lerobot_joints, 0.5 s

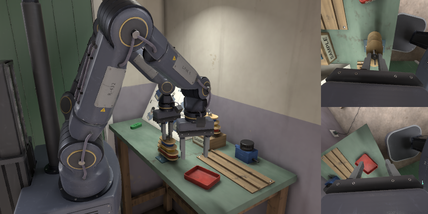R joints 4 19 14 113 -30 55 -50, 402 -199 152, 0 0 -100, -98 21 0, 64. L joints -50 41 -35 108 5 44 113, 411 68 107, 0 0 -100, -99 -11 0, 19. Torso joints 485. Base. Camera 68 -819 528, 32 90 -29, 94 -34 -2
{"right_j1.pos": 4.5, "right_j2.pos": 19.4, "right_j3.pos": 14.1, "right_j4.pos": 112.9, "right_j5.pos": -30.2, "right_j6.pos": 55.3, "right_j7.pos": -49.8, "right_grip.pos": 59, "left_j1.pos": -50.0, "left_j2.pos": 40.6, "left_j3.pos": -35.2, "left_j4.pos": 108.4, "left_j5.pos": 4.9, "left_j6.pos": 43.9, "left_j7.pos": 113.0, "left_grip.pos": 18, "t1.pos": 485.2, "forward.pos": 0.0, "left.pos": 0.0, "turn_left.pos": 0.0}

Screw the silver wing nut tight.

{"right_j1.pos": 4.5, "right_j2.pos": 19.4, "right_j3.pos": 14.1, "right_j4.pos": 112.9, "right_j5.pos": -30.2, "right_j6.pos": 55.3, "right_j7.pos": -49.8, "right_grip.pos": 59, "left_j1.pos": -48.3, "left_j2.pos": 39.7, "left_j3.pos": -32.6, "left_j4.pos": 108.5, "left_j5.pos": 2.2, "left_j6.pos": 43.9, "left_j7.pos": 105.5, "left_grip.pos": 0, "t1.pos": 485.2, "forward.pos": -0.1, "left.pos": 0.0, "turn_left.pos": 0.0}
